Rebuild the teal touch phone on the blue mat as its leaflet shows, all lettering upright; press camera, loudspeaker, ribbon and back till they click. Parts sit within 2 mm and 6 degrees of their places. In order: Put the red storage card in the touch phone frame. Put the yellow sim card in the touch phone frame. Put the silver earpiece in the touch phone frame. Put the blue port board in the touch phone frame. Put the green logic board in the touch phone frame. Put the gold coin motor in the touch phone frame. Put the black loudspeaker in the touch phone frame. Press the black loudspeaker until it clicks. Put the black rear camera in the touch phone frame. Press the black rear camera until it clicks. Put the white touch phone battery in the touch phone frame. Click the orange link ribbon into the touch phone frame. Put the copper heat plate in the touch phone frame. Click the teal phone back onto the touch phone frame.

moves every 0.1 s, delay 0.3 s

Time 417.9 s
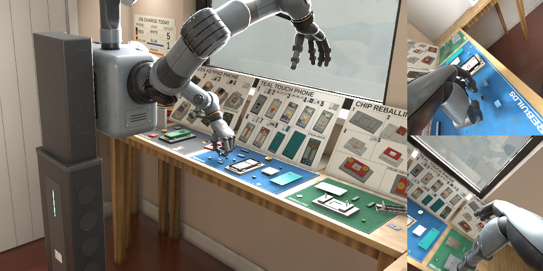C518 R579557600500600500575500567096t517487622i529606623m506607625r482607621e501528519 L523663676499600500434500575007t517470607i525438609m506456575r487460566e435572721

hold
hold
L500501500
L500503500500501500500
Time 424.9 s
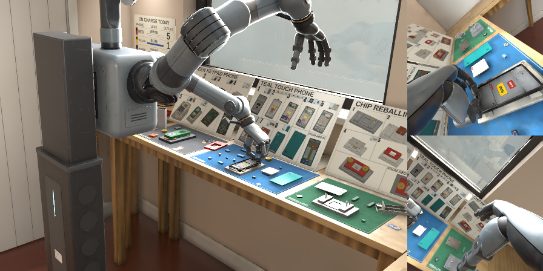C518 R579557600500600500575500567096t517487622i529606623m506607625r482607621e501527519 L555661664501600500422500562000t518466608i525445610m506456571r487459563e458579701

hold
hold
L500500500
hold
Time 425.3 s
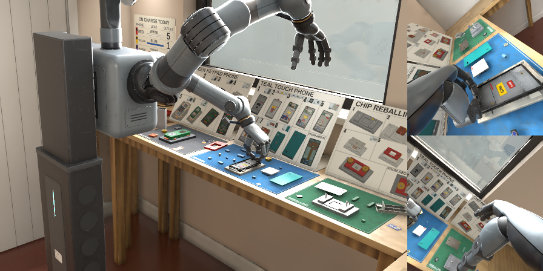C518 R579557600500600500575500567096t517487622i529606623m506607625r482607621e501527519 L555662664500600500422500562000t517467608i525445610m506456571r487459563e458579700

hold
hold
L500501501500501500500
hold
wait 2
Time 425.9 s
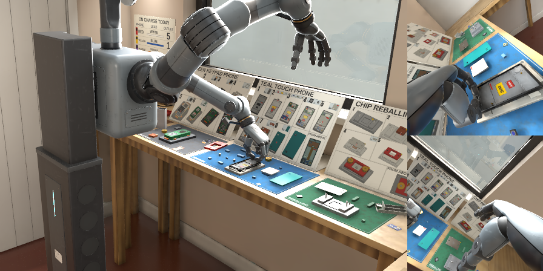C518 R579557600500600500575500567096t517487622i529606623m506607625r482607621e501527519 L555662664500600500422500562000t517467608i525445610m506456572r487459563e458579700

Lt500499499i500501499
Lt500499500i500500501
Lt500501500i500499500
Lt500502500i500498500
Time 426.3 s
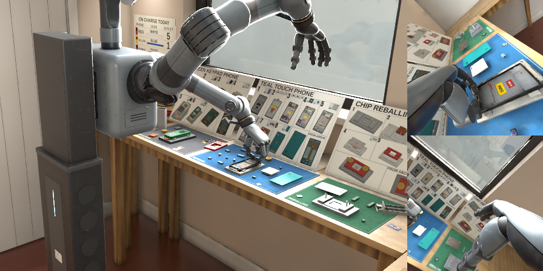C518 R579557600500600500575500567096t517487622i529606623m506607625r482607621e500527519 L555662664500600500422500563000t517467608i525445610m506456572r487459563e458579700

hold
Lt500501500
Li500498501
hold
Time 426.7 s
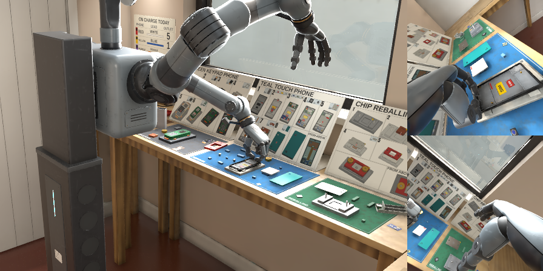C518 R579557600500600500575500567096t517487622i529606623m506607625r482607621e501527519 L555662665500600500422500563001t517468608i525444609m506456572r487459563e458579700

L500499500i500498501
L500497500t500499500
L501494501t500498500
L501491503i500498500m500500501r500500501
L501489505i500499499m500500502r500500502
L501489506t500499500i500500499m500500502r500500503
